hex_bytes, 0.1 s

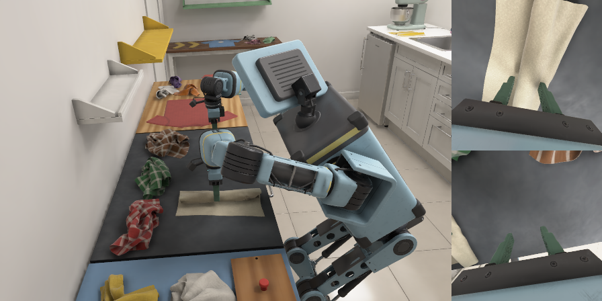R -73 660 1426, 1 100 2, -7 -1 100, 56. L -66 766 1123, 0 100 0, -5 0 100, 49. Base. Camera 1600, -2 46 89, 100 4 0

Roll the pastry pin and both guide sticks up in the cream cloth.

8008008008008008007E17FA8018178008008008D2800800800
